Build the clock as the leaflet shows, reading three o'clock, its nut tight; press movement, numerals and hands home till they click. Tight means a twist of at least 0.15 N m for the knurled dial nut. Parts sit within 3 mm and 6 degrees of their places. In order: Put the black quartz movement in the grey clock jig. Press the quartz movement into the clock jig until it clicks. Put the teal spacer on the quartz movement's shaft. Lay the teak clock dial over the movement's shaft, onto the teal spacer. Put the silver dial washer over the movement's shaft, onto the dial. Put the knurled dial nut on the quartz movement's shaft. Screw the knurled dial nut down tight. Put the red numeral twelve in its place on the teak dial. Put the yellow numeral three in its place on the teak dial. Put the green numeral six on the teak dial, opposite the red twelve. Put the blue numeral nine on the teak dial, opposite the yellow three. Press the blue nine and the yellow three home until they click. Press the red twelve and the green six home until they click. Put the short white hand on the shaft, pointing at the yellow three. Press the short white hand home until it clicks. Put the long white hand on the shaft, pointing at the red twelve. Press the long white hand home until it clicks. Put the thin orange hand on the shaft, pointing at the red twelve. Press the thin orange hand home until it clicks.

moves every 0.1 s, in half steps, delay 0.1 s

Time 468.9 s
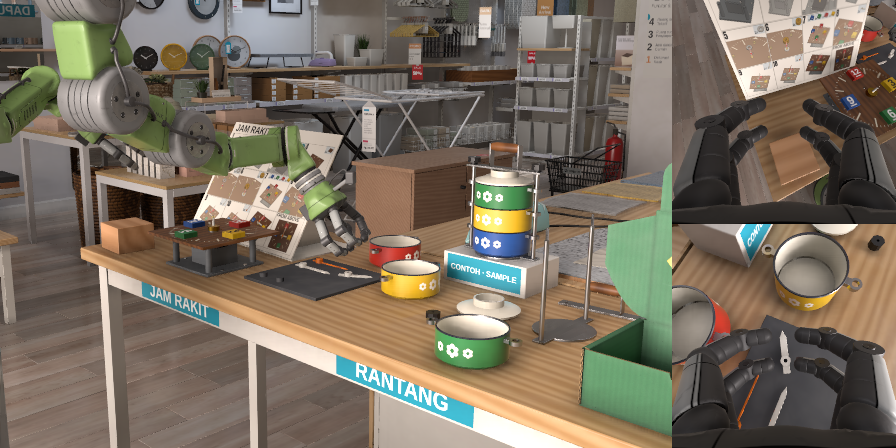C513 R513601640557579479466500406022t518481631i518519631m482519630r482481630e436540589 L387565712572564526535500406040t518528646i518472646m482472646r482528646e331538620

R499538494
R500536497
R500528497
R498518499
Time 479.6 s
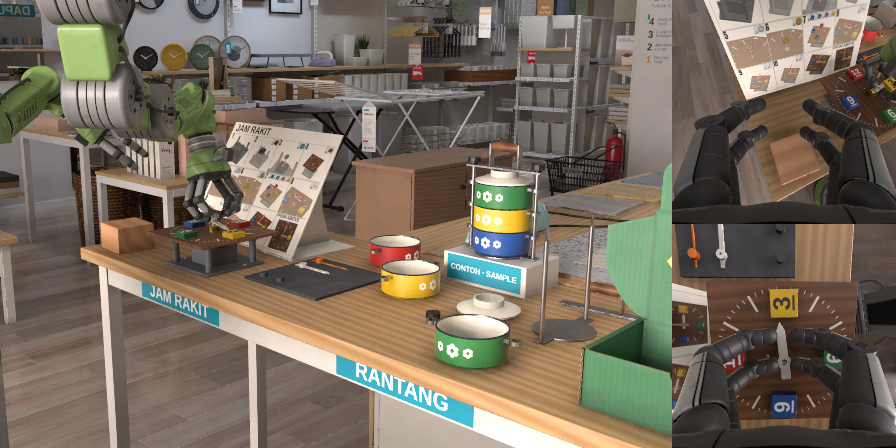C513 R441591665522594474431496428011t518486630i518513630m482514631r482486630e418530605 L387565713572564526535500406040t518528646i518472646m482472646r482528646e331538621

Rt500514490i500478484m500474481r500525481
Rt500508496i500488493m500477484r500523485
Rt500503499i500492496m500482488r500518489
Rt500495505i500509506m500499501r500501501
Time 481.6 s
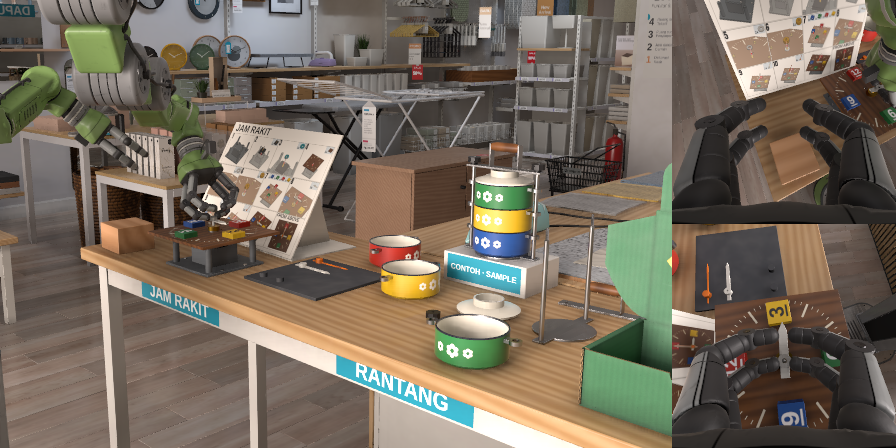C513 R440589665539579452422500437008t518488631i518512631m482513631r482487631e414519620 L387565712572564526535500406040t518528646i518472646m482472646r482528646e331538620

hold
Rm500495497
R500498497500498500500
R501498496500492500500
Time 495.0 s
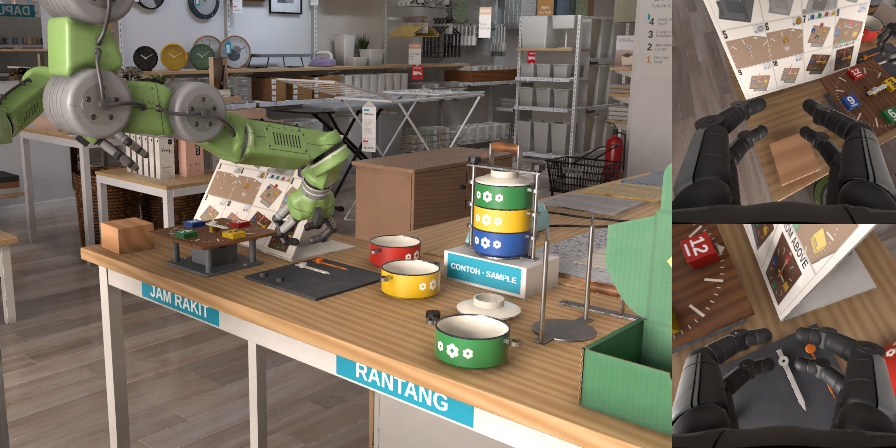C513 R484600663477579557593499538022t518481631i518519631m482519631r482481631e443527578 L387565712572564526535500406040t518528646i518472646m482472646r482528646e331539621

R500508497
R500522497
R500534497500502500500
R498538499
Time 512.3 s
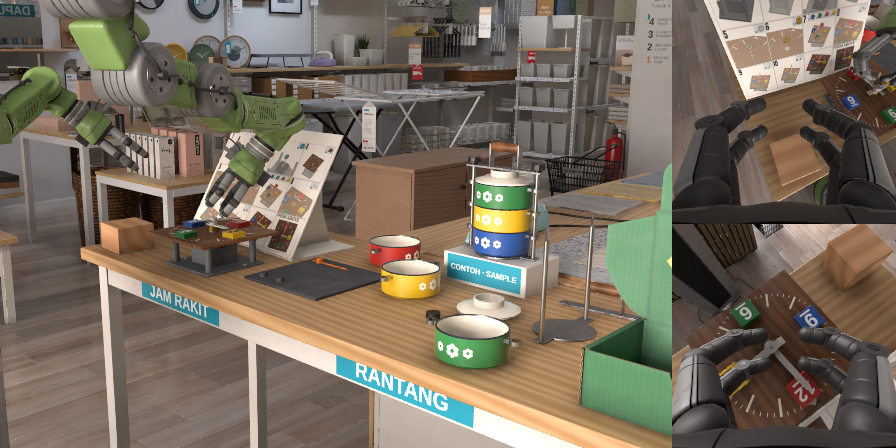C513 R437588673439578490485500599029t518477630i518522631m482523631r482477631e442521611 L387565713572564526535500406040t518528646i518472646m482472646r482528646e331539620

R500514497
R501506496
R503502492
R506500492
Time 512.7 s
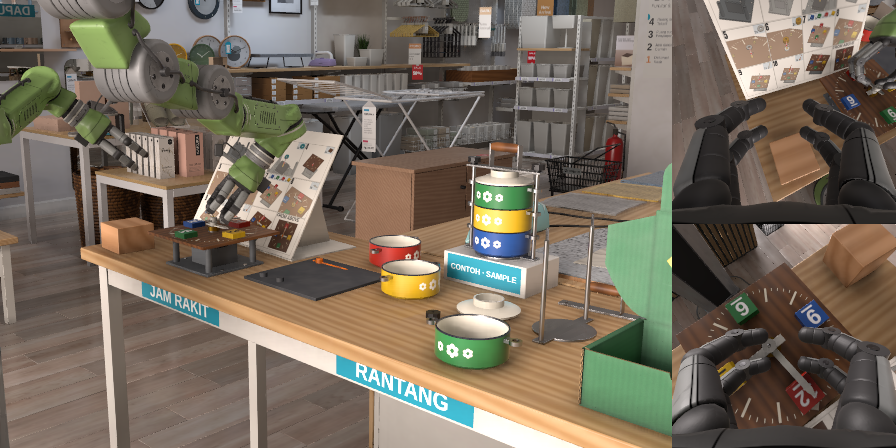C513 R437591673439579491485500599029t518477630i518522631m482523631r482477631e442522612 L387565712572564526535500406040t518528646i518472646m482472646r482528646e331539620

R505498494
R504498495
R504498495
hold
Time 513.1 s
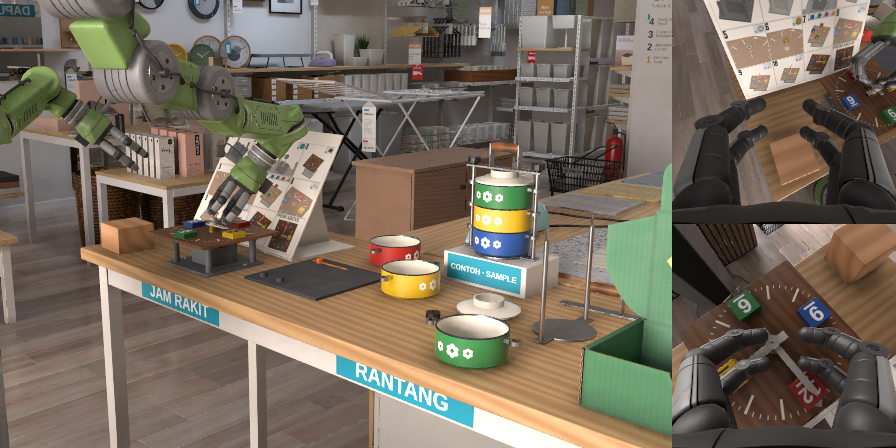C513 R438592672439579491485500599029t518477630i518522631m482523631r482477631e443522611 L387565712572564526535500406040t518528646i518472646m482472646r482528646e331539620

hold
R497496498
R497494498
R497484498
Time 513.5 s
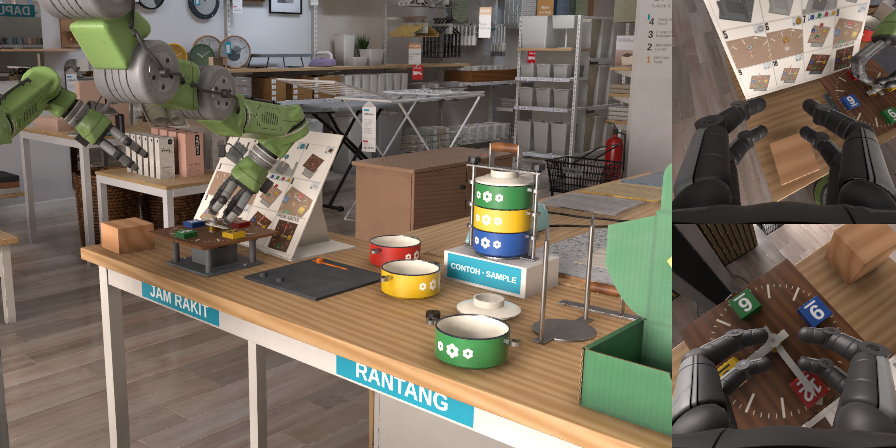C513 R438592672439579491485500599029t518477630i518522631m482523631r482477631e443522611 L387565712572564526535500406040t518528646i518472646m482472646r482528646e331539620

R497472498e498496499
R487474491500504500500
R477484481500510500500
R475492477500512500500
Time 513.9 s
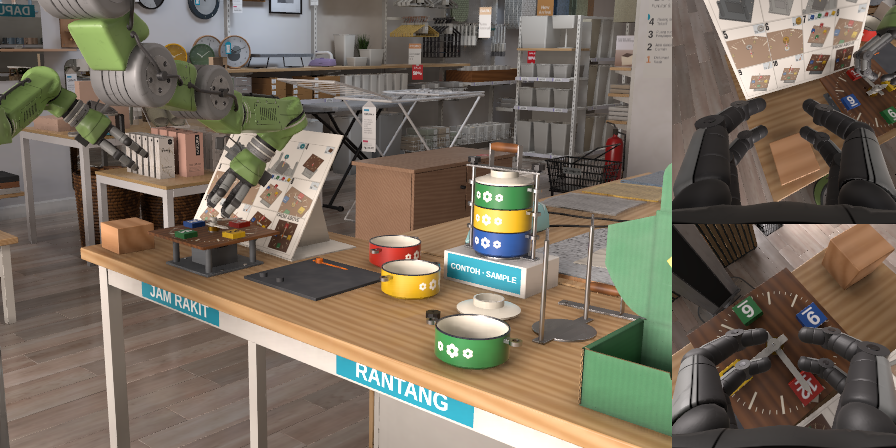C513 R437587672439579492486500599029t518477630i518522631m482523631r482477631e441522609 L387565712572564526535500406040t518528646i518472646m482472646r482528646e331539620

R477494481499510502500
R487496488
hold
R501500498502500501500
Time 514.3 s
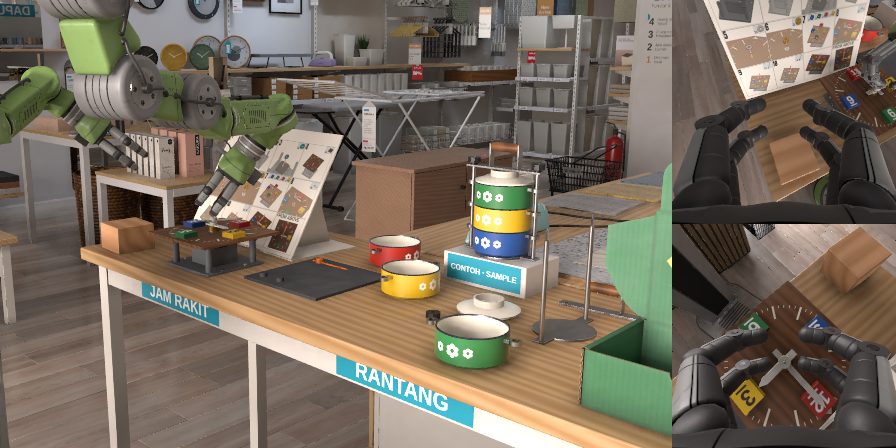C513 R432586668439579495493500600029t518477630i518522631m482523631r482477631e437525602 L386565712572564526535500406040t518528646i518472646m482472646r482528646e331539620

hold
R500498497
hold
hold
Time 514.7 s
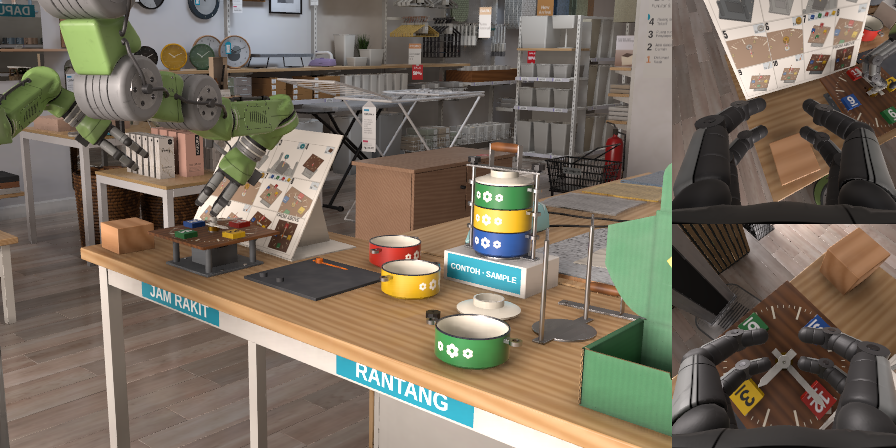C513 R433586669438578496493500600029t518477630i518522631m482523631r482477631e437525602 L387565713572564526535500406040t518528646i518472646m482472646r482528646e331539620

hold
R500498497
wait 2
Rt500503501i500498500m500498500r500502500
Rt500509501i500492500m500492500r500508500
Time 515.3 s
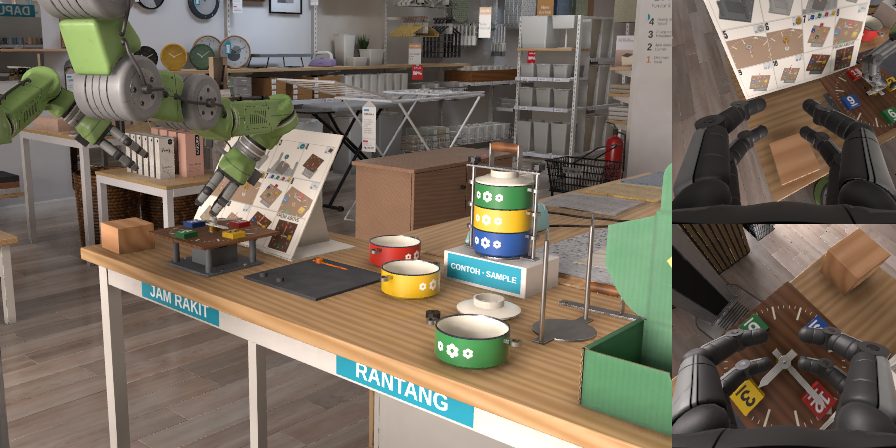C513 R433586668438578496493500600029t518477630i518522631m482523631r482477631e437525602 L387565712572564526535500406040t518528646i518472646m482472646r482528646e331539620

Rt500512500i500488500m500488500r500512500
Rt500504498i500493497m500493497r500506497
Rt500497499i500499499m500499499r500501499
Rt500500501i500497500m500497500r500503500
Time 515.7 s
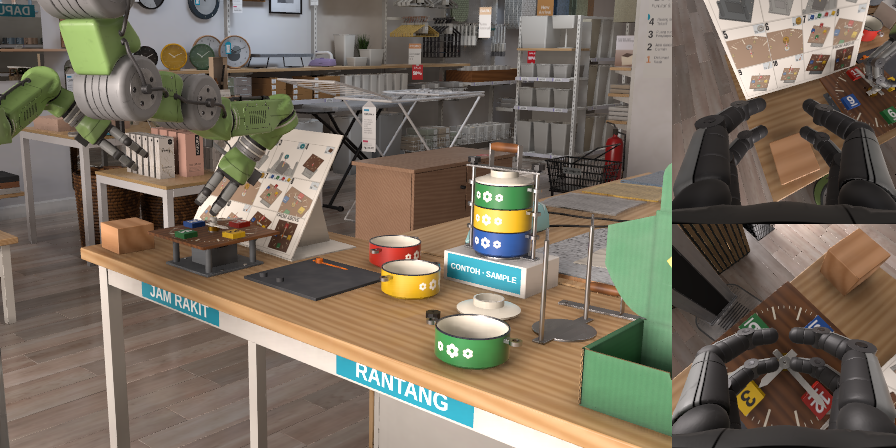C513 R433586668438578496493500600011t518486630i518513630m482513630r482487629e437525602 L387565712572564526535500406040t518528646i518472646m482472646r482528646e331539620

Rt500502500
Rt500504500m500496501r500504501
Rt500506497i500492496m500492496r500508496
Rt500513492i500481487m500481487r500519487
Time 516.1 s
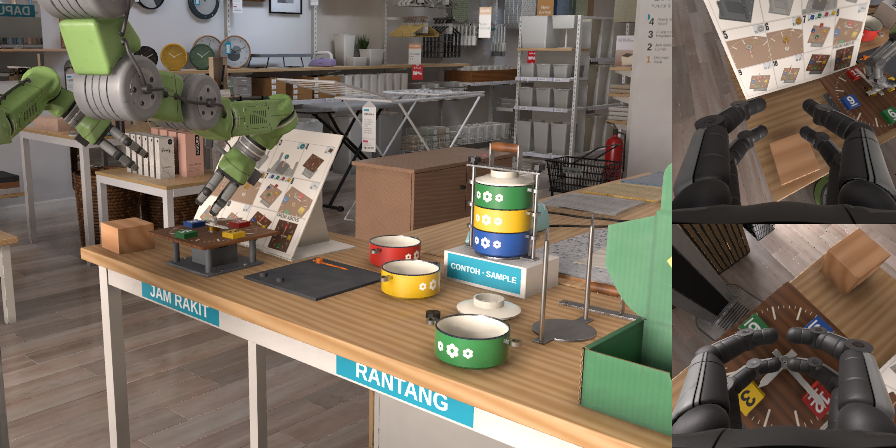C513 R433586668438578496493500600007t518488630i518510630m482511631r482489630e437525602 L387565712572564526535500406040t518528646i518472646m482472646r482528646e331539620

Rt500501501i500501501m500501501r500499501
hold
hold
hold
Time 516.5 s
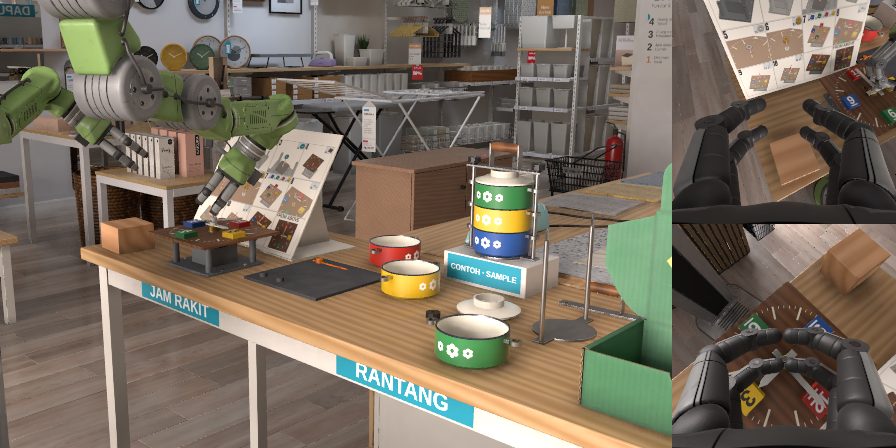C513 R433586668438578496493500600002t518490630i518508630m482509630r482491630e437525602 L387565712572564526535500406040t518528646i518472646m482472646r482528646e331539620

R500500497
R500504497
R500508497
R500516497
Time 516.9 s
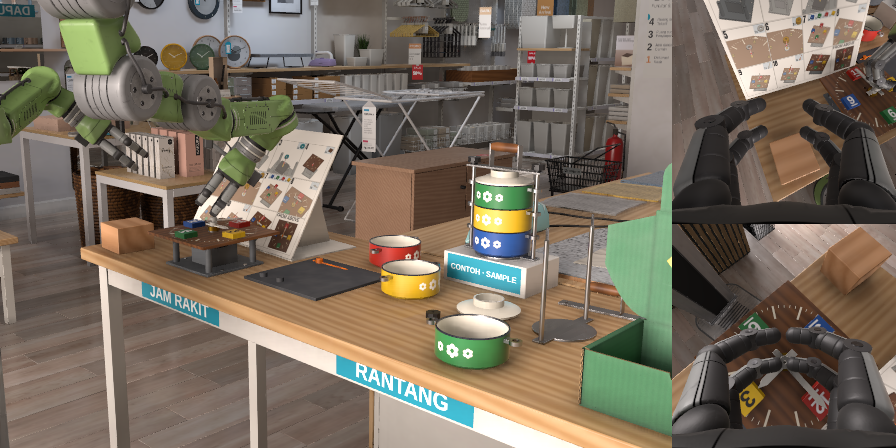C513 R433587668438578496493500600004t518490631i518510631m482510631r482490631e437526602 L387565712572564526535500406040t518528646i518472646m482472646r482528646e331539620

R500524497
R500530497
R499540494
R500548493
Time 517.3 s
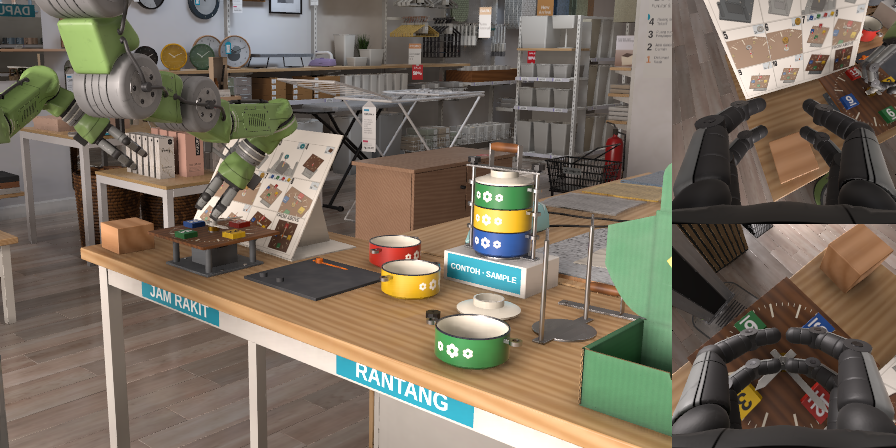C513 R432589669439579497493498600004t518490631i518510631m482509628r482488628e438526603 L386564712572564527535500406040t518528646i518472646m482472646r482528646e331539620

R502552494m500503504r500502504
R503552492m500503506r500503506
Rm500504507r500503508
R509508509499500502500t500498500i500502500m500506508r500502509 L510506510
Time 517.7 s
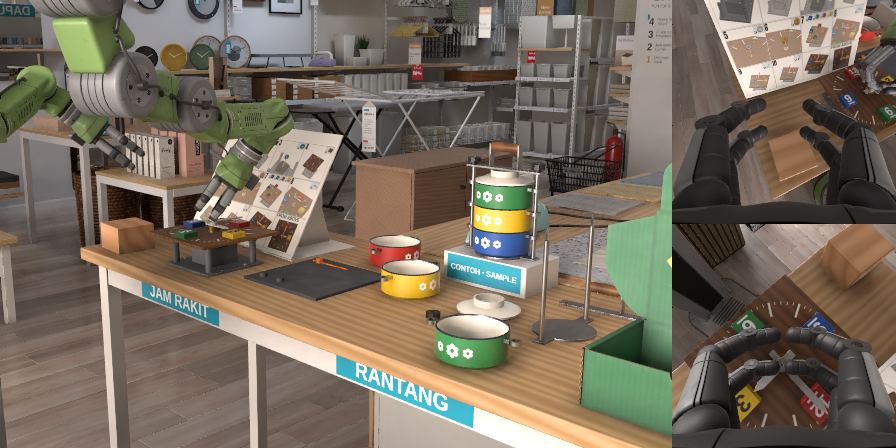C513 R432589669441581499494497600004t518490631i518510631m482508626r482487626e437527603 L385564711572564527535500406040t518528646i518472646m482472646r482528646e331539621

Rm500507509
Rt500499500m500507506r500501507
Rm500500499r500505504
Rm500498497r500506503
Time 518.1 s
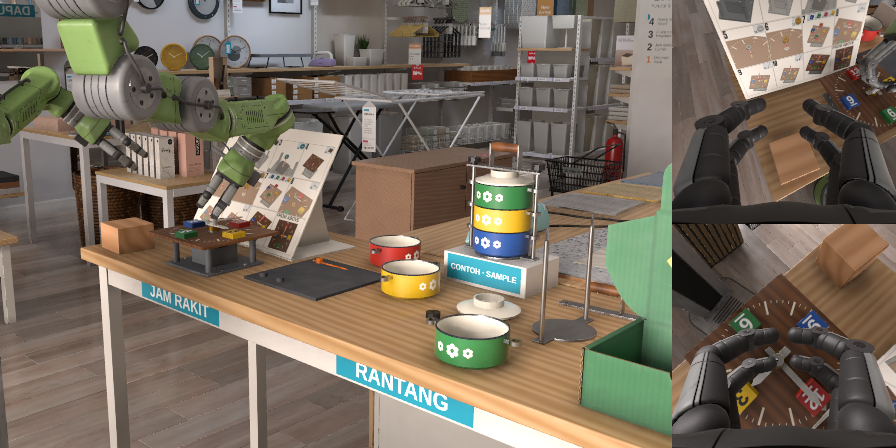C513 R433588670442581499495498600008t518488631i518512631m482515635r482484632e437527603 L386565712572564526535500406040t518528646i518472646m482472646r482528646e331539621

R502518497m500497497r500507503
R501516498m500498498r500506502
R501514498m500499499r500506502
R498512499r500506501
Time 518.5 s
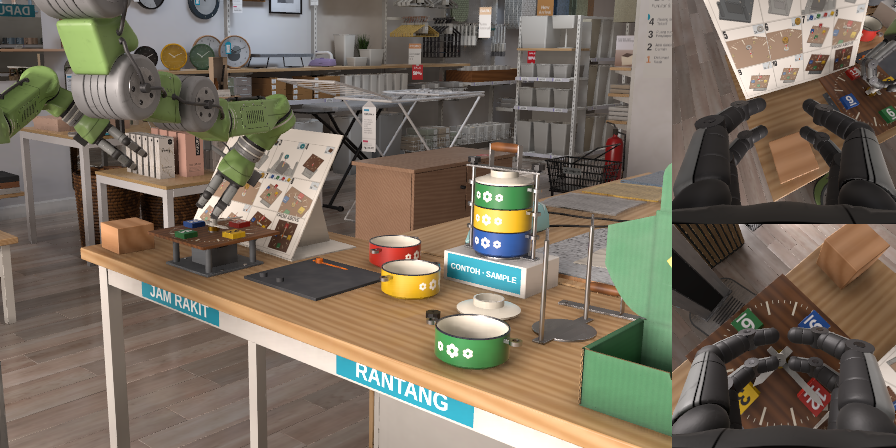C513 R433588670441581499495498600008t518488631i518512631m482512631r482486633e437526603 L386565712572564526535500406040t518528646i518472646m482472646r482528646e331539621

R500510497 L503502502
Rr500506500
R497508498
R497506498r500506499
